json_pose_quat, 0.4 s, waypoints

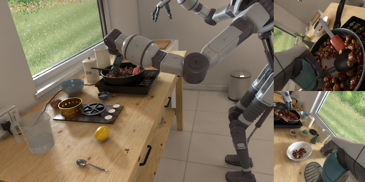R 681 -366 1214, 0 -1 -100, 82 57 -1, 119, tips 21 -14 152, 30 130 154, 6 130 155. L 833 368 1022, 34 4 -94, -16 99 -1, 13, tips 22 -38 153, 29 -71 155, 6 -72 154. Base. Camera 260 1503 1461, 33 -84 -43, -94 -32 -10
{"right": {"position": [0.681, -0.366, 1.214], "rotation": [0.000, -0.461, -0.887, 0.004], "gripper": 0.119, "thumb": [0.021, -0.014, 0.152], "index": [0.030, 0.130, 0.154], "middle": [0.006, 0.130, 0.155]}, "left": {"position": [0.833, 0.368, 1.022], "rotation": [0.176, -0.082, 0.981, 0.008], "gripper": 0.013, "thumb": [0.022, -0.038, 0.153], "index": [0.029, -0.071, 0.155], "middle": [0.006, -0.072, 0.154]}, "base": [0.000, 0.000, 0.000]}

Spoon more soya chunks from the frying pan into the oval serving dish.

{"right": {"rotation": [0.001, -0.461, -0.887, 0.002]}, "left": {"position": [0.854, 0.359, 1.048], "rotation": [0.072, -0.085, 0.994, 0.021], "gripper": 0.000, "thumb": [0.025, -0.054, 0.148], "index": [0.029, -0.057, 0.149], "middle": [0.006, -0.069, 0.153]}}
